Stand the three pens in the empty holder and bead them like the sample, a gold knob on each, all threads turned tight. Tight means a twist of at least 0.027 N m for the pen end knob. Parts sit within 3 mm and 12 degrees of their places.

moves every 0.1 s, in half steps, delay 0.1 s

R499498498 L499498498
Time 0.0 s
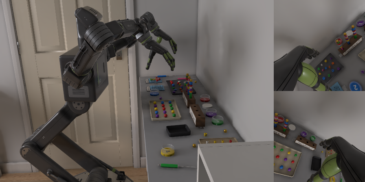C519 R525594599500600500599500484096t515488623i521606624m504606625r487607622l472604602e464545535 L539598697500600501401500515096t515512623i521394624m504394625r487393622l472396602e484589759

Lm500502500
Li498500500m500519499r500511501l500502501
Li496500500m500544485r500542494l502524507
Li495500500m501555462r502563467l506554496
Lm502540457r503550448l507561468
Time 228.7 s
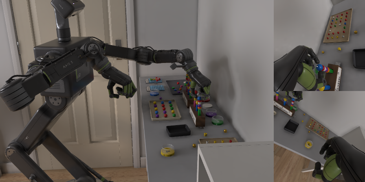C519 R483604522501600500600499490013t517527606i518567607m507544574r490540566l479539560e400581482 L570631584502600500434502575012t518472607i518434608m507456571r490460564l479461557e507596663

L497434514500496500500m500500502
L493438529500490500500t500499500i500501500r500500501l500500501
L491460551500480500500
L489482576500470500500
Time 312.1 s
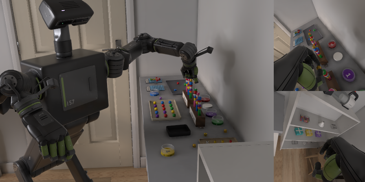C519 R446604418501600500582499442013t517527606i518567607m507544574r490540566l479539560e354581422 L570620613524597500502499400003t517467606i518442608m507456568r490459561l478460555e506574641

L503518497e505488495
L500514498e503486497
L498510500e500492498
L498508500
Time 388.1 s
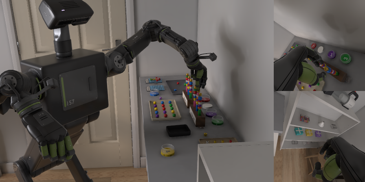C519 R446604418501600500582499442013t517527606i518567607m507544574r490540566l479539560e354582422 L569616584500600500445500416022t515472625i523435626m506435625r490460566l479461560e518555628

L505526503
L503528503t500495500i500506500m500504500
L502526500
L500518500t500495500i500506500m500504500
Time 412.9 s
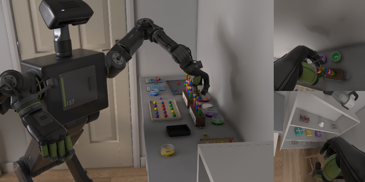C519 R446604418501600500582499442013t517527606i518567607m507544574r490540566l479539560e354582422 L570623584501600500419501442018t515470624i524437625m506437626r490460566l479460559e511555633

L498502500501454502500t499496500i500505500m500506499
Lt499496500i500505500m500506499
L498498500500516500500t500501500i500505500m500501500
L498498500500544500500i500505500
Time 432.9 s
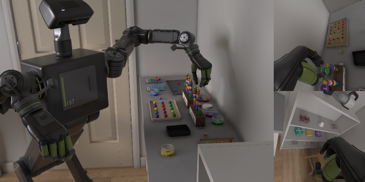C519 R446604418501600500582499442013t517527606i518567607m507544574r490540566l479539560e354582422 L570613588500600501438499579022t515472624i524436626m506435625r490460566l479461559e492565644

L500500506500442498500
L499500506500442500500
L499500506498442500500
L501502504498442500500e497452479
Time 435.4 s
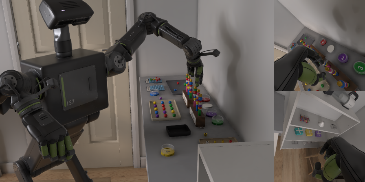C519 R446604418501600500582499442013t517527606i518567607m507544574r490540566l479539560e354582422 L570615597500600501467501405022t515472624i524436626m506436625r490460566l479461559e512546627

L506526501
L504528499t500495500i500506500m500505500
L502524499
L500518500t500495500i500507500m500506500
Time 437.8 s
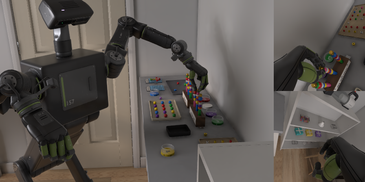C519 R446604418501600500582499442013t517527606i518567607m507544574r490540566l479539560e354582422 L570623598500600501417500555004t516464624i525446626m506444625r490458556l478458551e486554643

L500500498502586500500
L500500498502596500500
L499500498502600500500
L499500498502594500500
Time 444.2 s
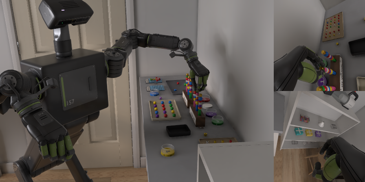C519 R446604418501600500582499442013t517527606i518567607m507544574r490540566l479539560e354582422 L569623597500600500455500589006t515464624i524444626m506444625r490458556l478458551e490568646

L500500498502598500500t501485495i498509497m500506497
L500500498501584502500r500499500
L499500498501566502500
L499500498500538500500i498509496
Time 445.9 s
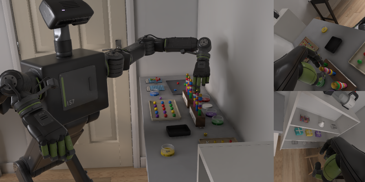C519 R446604418501600500582499442013t517527606i518567607m507544574r490540566l479539560e354582422 L569624597500600501531499595020t515471624i524436625m506436625r490459558l478459553e510576639

Lr500500503l501502504
L498496500500496500500r500500502l501501504
L498496500500472500500r500500502
L500496498500446498500r500500502
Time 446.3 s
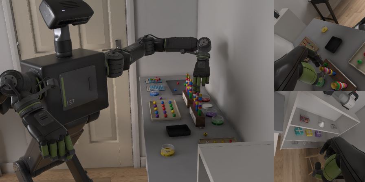C519 R446604418501600500582499442013t517527606i518567607m507544574r490540566l479539560e354582422 L569623597500600501530499595019t515470624i523436625m506436625r490459563l478461558e509576639

L498498500500424498500r500500502l500500501
L498498501500408498500
L498496500499402498500r500501501
L499496498499404498500
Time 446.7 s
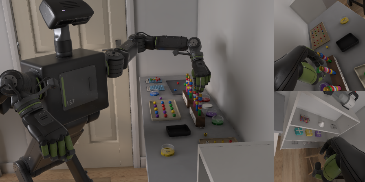C519 R446604418501600500582499442013t517527606i518567607m507544574r490540566l479539560e354582422 L569624597500600502476498597019t515470624i523436625m506436625r490459566l478461559e496572644

L500496498498412500500
L500496498498424500500e468432490
L500498498500430498500
L501498496500436498500e497420470
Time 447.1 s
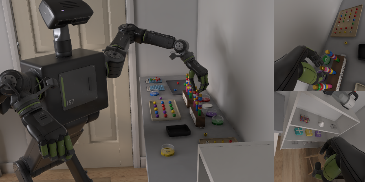C519 R446604418501600500582499442013t517527606i518567607m507544574r490540566l479539560e354582422 L569623597500600501421499561019t515470624i523436625m506436625r490460566l478461559e485559644

L501498494498440500500
L501498496498442501500e511466480
L499500498500438502500
L500500500500432500500e524504496
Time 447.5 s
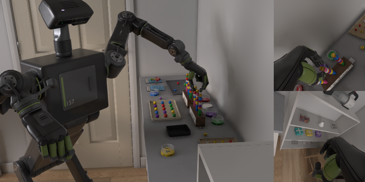C519 R446604418501600500582499442013t517527606i518567607m507544574r490540566l479539560e354582422 L569623597499600501402499519019t515470624i523436625m506436625r490460566l478461559e486545639

L502500500500426498500
L502500499500416498500
L502500499500406500500
L502500499500402500500
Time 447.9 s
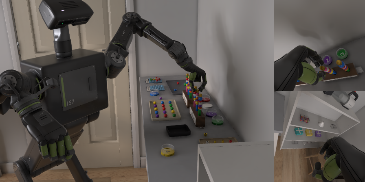C519 R446604418501600500582499442013t517527606i518567607m507544574r490540566l479539560e354582422 L569623597500600501407500463019t515470624i523436625m506436625r490460566l478461559e494547637

L502500499500404500500t500495500i500504500m500504500
L500500500500418500500
L498500500500434500500t500495500i500504500m500504500
L498500500500464500500t500496500i500504500m500504500
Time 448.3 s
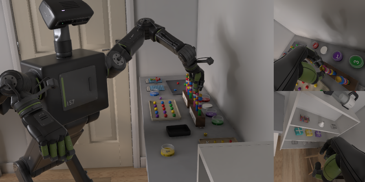C519 R446604418501600500582499442013t517527606i518567607m507544574r490540566l479539560e354582422 L570623597500600501452501412013t515467624i523439625m506439625r490460566l478461559e511554632

L498500500500494500500t500496500i500505500m500504500
L498500500500528502500t501500500i500499500m500504500
L498500500500558502500t501498499i500501499m500499500
L498498500500580500500t501491497i499504498m500502499r500500499l501500499
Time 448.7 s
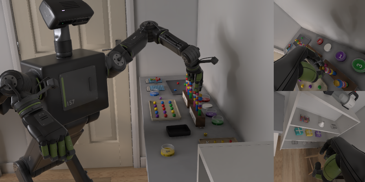C519 R446604418501600500582499442013t517527606i518567607m507544574r490540566l479539560e354582422 L570623597500600501458501409008t515465625i524442626m506443625r490460566l478461559e513556632

L498498500500592500500t501485495i499508498m500504498r500500497l501500497
L500498500500596500500t501482494i498510497m500507497
L500498500500596500500r500500497l501500497
L500496500500586500500t501484494r500500497l501500498
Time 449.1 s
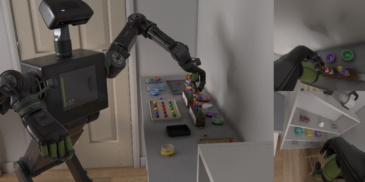C519 R446604418501600500582499442013t517527606i518567607m507544574r490540566l479539560e354582422 L569624597500600501411500454006t515462624i524442625m506443625r490460564l479461557e497547636

L500498500498574500500l500500498e459478500
L502498499498570500500r500500497l500500498
L502496500500562498500e482506508
L502496500500558498500r500499497l500499498e479554532
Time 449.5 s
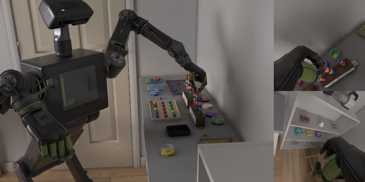C519 R446604418501600500582499442013t517527606i518567607m507544574r490540566l479539560e354582422 L569624597499600501401499513006t515462624i524442625m507443625r490460560l479461555e487543637

L502498500500558500500t501487495i499508497m499506497l500499498e487594544
L500500500501564502500t501490497i499507498m499504498r500499498
L500500498502572500500r500499498l500499499
L500500498500578500500t501489496l500499499
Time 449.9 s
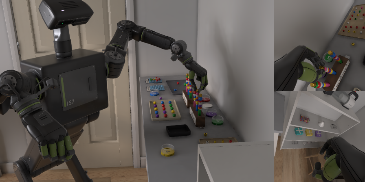C519 R446604418501600500582499442013t517527606i518567607m507544574r490540566l479539560e354582422 L569624598500600501416499555005t515462624i524442625m506443625r490459558l479460552e485558644

L501500496500586500500t501487495i498508497m500505498r500499499
L501500496502594500500t501485495r499498499l500499499
L500500498502598500500t501484494i498509496m500506497
L499500498502596500500i498509497
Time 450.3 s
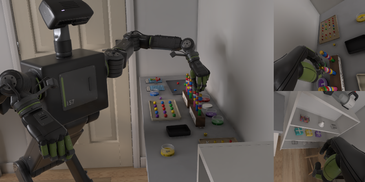C519 R446604418501600500582499442013t517527606i518567607m507544574r490540566l479539560e354582422 L569624597500600500467500594005t514463624i524442625m506443625r490458556l478458551e494572645

L499500498502582500500
L499500498502562500500
L498500500502532500500t502485495
L498498500t502490497i499506498m500504499
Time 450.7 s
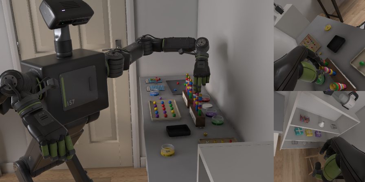C519 R446604418501600500582499442013t517527606i518567607m507544574r490540566l479539560e354582422 L570624597500600500527500596005t514462624i524442625m506443624r490457556l478458551e508576639

hold
Lm500504498
hold
Lt501493498i499504499m500502499
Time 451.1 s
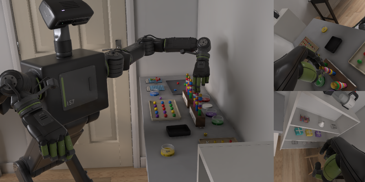C519 R446604418501600500582499442013t517527606i518567607m507544574r490540566l479539560e354582422 L569624597500600501531499595006t514463624i524442626m506443625r490457556l478458551e509577639

Lt500499500i500501500m500501500
Lt500502500i500498500m500498501
Lt500504500i500496500m500496500
Lt500506500i500494500m500494500r500501501l500501501
Lm500494500r500501502
Lt501503500m500497500r500502506l501502505
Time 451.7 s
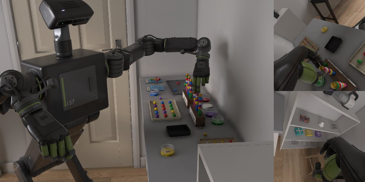C519 R446604418501600500582499442013t517527606i518567607m507544574r490540566l479539560e354582422 L569624597500600501531499595016t514468624i524437626m506438625r490458556l478458551e509577639

Li499500500r500501504l501501503
Ll501501506
Lr500500502
L500498498500490500500l501501504
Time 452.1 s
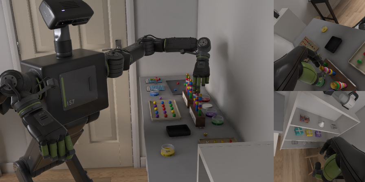C519 R446604418501600500582499442013t517527606i518567607m507544574r490540566l479539560e354582422 L569624597500600501531499595019t515470624i523436626m506436625r490459561l478460557e509577639

L500498498500466500500r500500502l500500502
L498498500500440500500r500500502l500500501
L496496501500418500500r500500502
L496496499500406498500r500500502
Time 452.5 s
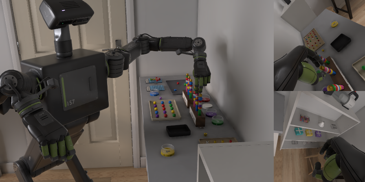C519 R446604418501600500582499442013t517527606i518567607m507544574r490540566l479539560e354582422 L570624597500600501498499600019t515470624i523436626m506436625r490459564l478461559e504575642

L498496500499402498500r500500502
L499496498499406498500e433454510
L499496496500418498500
L501496496500424500500
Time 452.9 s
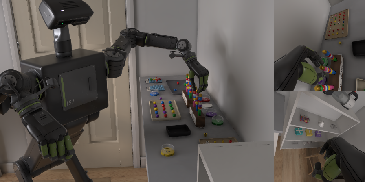C519 R446604418501600500582499442013t517527606i518567607m507544574r490540566l479539560e354582422 L569624597500600501432499574019t515470624i523436626m506436625r490459566l478461559e488567646

L500498498498432500500
L501498496499436498500e496428474
L500498494498440500500e505456481
L499500496498438501500e513482489
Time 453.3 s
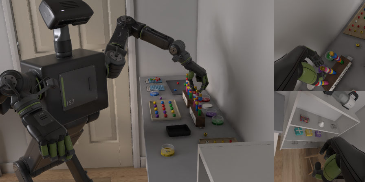C519 R446604418501600500582499442013t517527606i518567607m507544574r490540566l479539560e354582422 L569623597500600501405500531019t515470624i523436626m506436625r490459566l478461559e484551642

L500500498500434500500
L502498500500430498500
L502498499500420500500
L502500499500408500500
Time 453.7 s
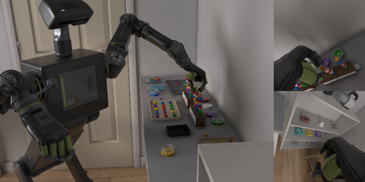C519 R446604418501600500582499442013t517527606i518567607m507544574r490540566l479539560e354582422 L569623597500600501402500480019t515470624i523436626m506436625r490459566l478461559e489548639

L502500499500402500500e585534483
L502500499500400500500t500499500i500502500
L502500499500410500500t500495500i500506500m500504500
L500502498500424500500
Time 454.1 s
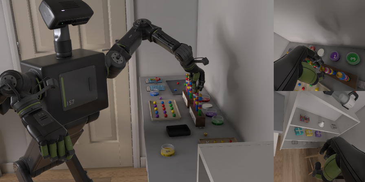C519 R446604418501600500582499442013t517527606i518567607m507544574r490540566l479539560e354582422 L569623597500600501440501420018t515470624i523437626m506436625r490459566l478461559e506554636

L498500500500450500500t500495500i500507499m500504500
L498500500500478502500t500496500i500507499m500504500
L498500500500512502500t500495500i500506500m500504500
L498498500500544500500t500500499i500499500m500502500
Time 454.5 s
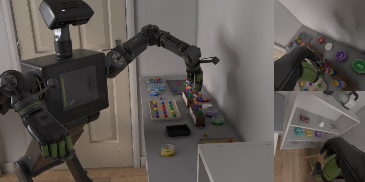C519 R446604418501600500582499442013t517527606i518567607m507544574r490540566l479539560e354582422 L570624597500600500466500406008t515465625i524445626m506441625r490459566l478461559e515561632

L498498500500570500500t501492498i499502499m500502499r500500499
L498498500500586500500t501486495i498505497m500504497r500500497l501500497
L498498500500596500500t501483494i498508497m500506497
L498498500500600500500t501484494i498509496m500508496r500500497
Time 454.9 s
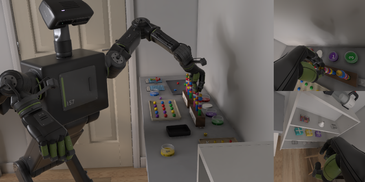C519 R446604418501600500582499442013t517527606i518567607m507544574r490540566l479539560e354582422 L569624597500600501422500438005t516463624i523445625m506441625r490459564l479461558e504553636

L498496500500594500500r500500497l501500498
L498496500498582500500l501499498
L500496500498572500500r500500497l500500498
L502496500500566500500l500500498
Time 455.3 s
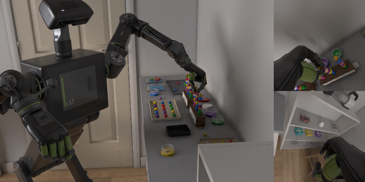C519 R446604418501600500582499442013t517527606i518567607m507544574r490540566l479539560e354582422 L569624597499600501400499501005t516463624i523445625m506441625r490460561l479460555e488547639

L503496503500562498500t500485494r500499497l500500498
L503498503500558498500e488564530
L502500500500562500500r500499498l500499498e496598538
L500500498500570502500
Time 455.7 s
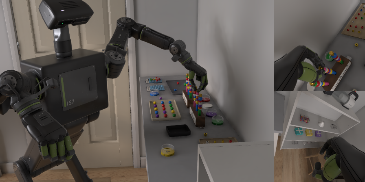C519 R446604418501600500582499442013t517527606i518567607m507544574r490540566l479539560e354582422 L569623597500600501411500546005t515463624i523446625m506441625r490459558l479460553e484553642

L500500498502576500500t500490497i499505499m500506498r500499498
L500500498502584500500t500488496i499505498l500499499
L500500498502594500500t501487496i499507498m499507497r500499499
L500500498500598500500t501484494i498508497m499508496
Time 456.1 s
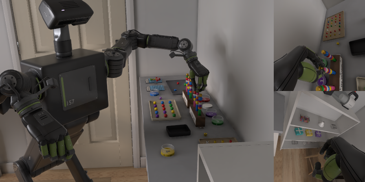C519 R446604418501600500582499442013t517527606i518567607m507544574r490540566l479539560e354582422 L569623597500600501453499588005t515463624i524446625m506441625r490458556l478459551e489570646

L500500498500598500500i498507497r499499500
L500500498502586500500
L500500498502570500500
L500500498502542500500
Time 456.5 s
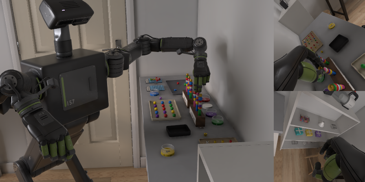C519 R446604418501600500582499442013t517527606i518567607m507544574r490540566l479539560e354582422 L569624597500600500519500598004t515462624i523446625m506441625r490457556l478458551e505576641

hold
L498498500t500491497i499505498m500506497
hold
hold
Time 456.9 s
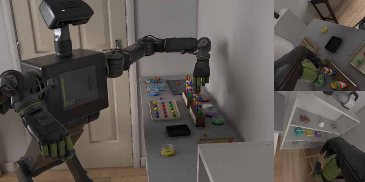C519 R446604418501600500582499442013t517527606i518567607m507544574r490540566l479539560e354582422 L570624597500600500531499595005t515463624i523446625m506441625r489457556l478458551e510577639

Lm500506498
Lt500494498i500502499m500503499
Lt500499500i500501500m500501500
Lt500502500i500498500m500498500
Lt500504500i500496500m500496500
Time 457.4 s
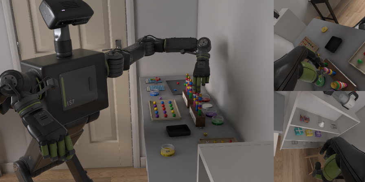C519 R446604418501600500582499442013t517527606i518567607m507544574r490540566l479539560e354582422 L570624597500600501531499595007t515464624i524445625m505441625r489457556l478458551e510577639

Lt500505500i500492500m500494500r500501502l500501501
Lt500505500i500492500m500495500r501503503l500501504
Li500495500m501499500r500502506l500501503
Lr500500504l501501505
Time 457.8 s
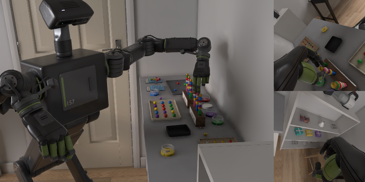C519 R446604418501600500582499442013t517527606i518567607m507544574r490540566l479539560e354582422 L570624597500600501531499595019t515469624i524437625m506435625r490459559l478459553e510577639

Lr500500503
Lr500500502l500500503
L498498500500488500500r500500502l500500502
L498498500500462500500r500500502
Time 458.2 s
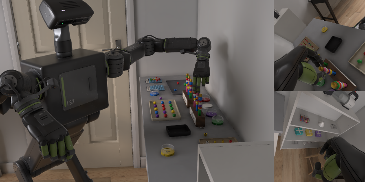C519 R446604418501600500582499442013t517527606i518567607m507544574r490540566l479539560e354582422 L570624597500600501530499595019t515470624i524436625m506436625r490459563l478460557e510577639

L500496500500436500500r500500502
L498496500500418500500r500500502l501500501
L498496500500406498500
L498496500500402498500e423454517
